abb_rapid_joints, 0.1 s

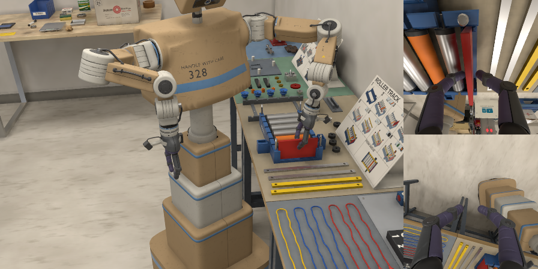R joints 118 48 -124 119 -70 10 -12, 342 -327 185, 0 0 -100, -98 18 0, 27, tips 0 -22 146, 0 21 147. L joints 93 36 -118 100 -58 10 -56, 343 235 78, -16 -18 -97, 87 -50 -5, 20, tips 0 18 145, 0 -18 146. Torso joints 575. Base. Camera 1387 -852 995, -74 45 -50, 55 83 -5
T_ROB_R: MoveAbsJ [118.5,47.6,-124.4,119.0,-69.7,9.8,-11.9], vmax, fine, tool0;
T_ROB_R: g_MoveTo 27.1;
T_ROB_R: Set_thumb [0.0,-22.2,145.8];
T_ROB_R: Set_index [0.0,21.5,146.7];
T_ROB_L: MoveAbsJ [93.3,36.2,-117.9,100.2,-58.4,10.4,-56.4], vmax, fine, tool0;
T_ROB_L: g_MoveTo 19.7;
T_ROB_L: Set_thumb [0.0,18.2,145.5];
T_ROB_L: Set_index [0.0,-18.1,146.1];
Set_torso [574.5];
Set_base [0.0,0.0,0.0];

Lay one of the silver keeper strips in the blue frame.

T_ROB_R: g_MoveTo 27.2;
T_ROB_R: Set_thumb [0.0,-22.5,146.2];
T_ROB_L: MoveAbsJ [93.9,36.4,-117.7,100.7,-58.9,10.7,-56.1], vmax, fine, tool0;
T_ROB_L: g_MoveTo 20.0;
T_ROB_L: Set_thumb [0.0,17.8,145.5];
T_ROB_L: Set_index [0.0,-18.5,146.1];
Set_base [0.0,-0.1,0.0];
